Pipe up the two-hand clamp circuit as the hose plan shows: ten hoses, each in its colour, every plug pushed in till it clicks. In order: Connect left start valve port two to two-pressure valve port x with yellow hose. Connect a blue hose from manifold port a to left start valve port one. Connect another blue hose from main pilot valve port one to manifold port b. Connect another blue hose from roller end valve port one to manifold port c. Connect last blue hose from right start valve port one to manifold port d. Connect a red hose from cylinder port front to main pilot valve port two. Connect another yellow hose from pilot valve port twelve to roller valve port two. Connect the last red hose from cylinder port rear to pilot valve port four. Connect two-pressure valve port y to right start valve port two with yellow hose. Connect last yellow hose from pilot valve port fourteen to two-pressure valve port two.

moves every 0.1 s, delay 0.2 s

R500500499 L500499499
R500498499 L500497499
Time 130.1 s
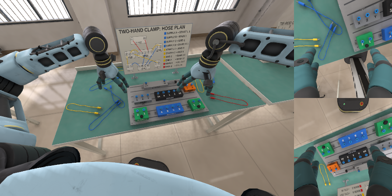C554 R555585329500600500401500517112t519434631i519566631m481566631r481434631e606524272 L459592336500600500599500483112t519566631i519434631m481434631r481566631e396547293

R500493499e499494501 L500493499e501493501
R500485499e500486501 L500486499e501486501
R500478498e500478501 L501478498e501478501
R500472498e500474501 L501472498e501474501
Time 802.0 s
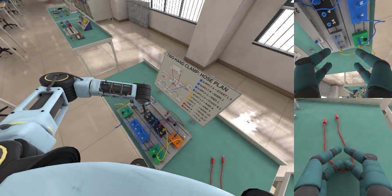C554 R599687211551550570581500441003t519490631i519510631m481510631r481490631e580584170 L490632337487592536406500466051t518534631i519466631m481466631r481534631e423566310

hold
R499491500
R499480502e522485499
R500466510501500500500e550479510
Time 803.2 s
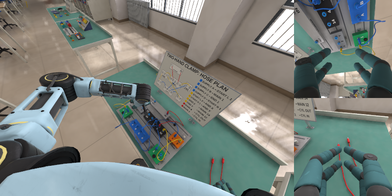C554 R598660243551550570581500441003t519490631i519510631m481509631r481490631e616574192 L490632337486592536406500466051t518534631i519466631m481466631r481534631e423566310

R498468575
R498469574
R498468574
R498468575
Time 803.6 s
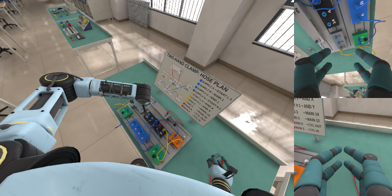C554 R597649271552550569580499440003t519490631i519510631m481509631r481490631e620575201 L490632337486592536406500466051t518534631i519466631m481466631r481534631e423566310

R498468575
R498468575
R498468574
R498471569
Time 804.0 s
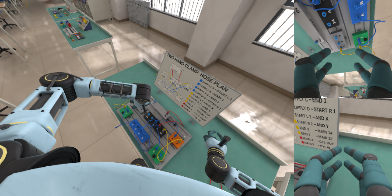C554 R597638298552550569580499440003t519490631i519510631m481509631r481490631e617585207 L490632337486592536406500466051t518534631i519466631m481466631r481534631e423566310

R498474562
R498479548
R499485533
R499492517
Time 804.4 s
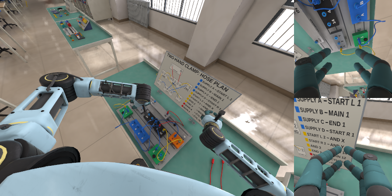C554 R596628322552550570580499441003t519490631i519510631m481509631r481490631e611597219 L490632337486592536406500466051t518534631i519466631m481466631r481534631e423566309

R500497506
hold
hold
hold
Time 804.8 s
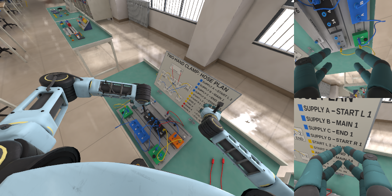C554 R596627325551550570581500441003t519490631i519510631m481509631r481490631e609599223 L490632337486592536406500466051t518534631i519466631m481466631r481534631e423566309

hold
hold
hold
R500500499
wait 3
B501501496
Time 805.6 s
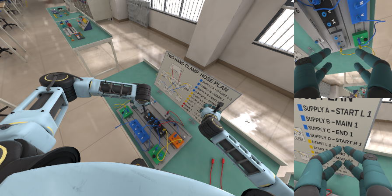C554 R596627326551550570581500441003t519490631i519510631m481509631r481490631e609599223 L490632337486592536406500466051t518534631i519466631m481466631r481534631e423566309

B503506484
B506512468
B509517452
B512520441
B514523434
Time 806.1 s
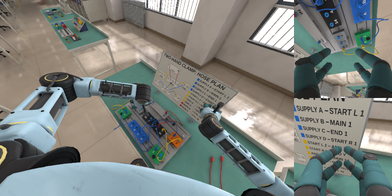C554 R596627326551550570581500441003t519490631i519510631m481509631r481490631e608599222 L490632337486592537406500466051t518534631i519466631m481466631r481534631e423566312

B514523433
B512522437
B511519445
B508514458
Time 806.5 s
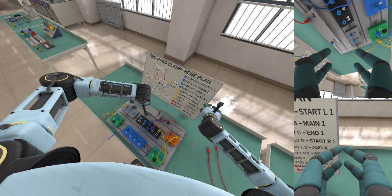C554 R596627326551550570581500441003t519490631i519510631m481509631r481490631e609599221 L490632337487592536406500466051t518534631i519466631m481466631r481534631e424566311

B505508474
hold
hold
hold
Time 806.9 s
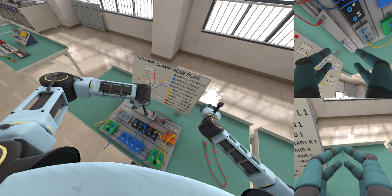C554 R596627325551550570581500441003t519490631i519510631m481509631r481490631e610599222 L490632336487592536406500466051t518534631i519466631m481466631r481534631e423566309

hold
hold
hold
R498498501501500500500
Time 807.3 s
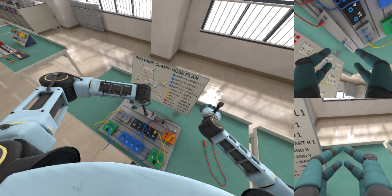C554 R596627326551550570581500441003t519490631i519510631m481509631r481490631e609599223 L490632337486592536406500466051t518534631i519466631m481466631r481534631e423566310

R497493505504498500500
R493484514509495500500
R488474524516490501500
R481462532522486501500e505496507
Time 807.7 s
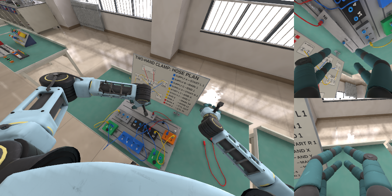C554 R595625328550547573582503443003t519490631i519510631m481509631r481490631e609599223 L490632337486592536406500466051t518534631i519466631m481466631r481534631e423566309

R472450537527480501500e507494509
R461440538530474500500e507493510
R449433534532468500500e507492511
R437430525531461499500e508491512
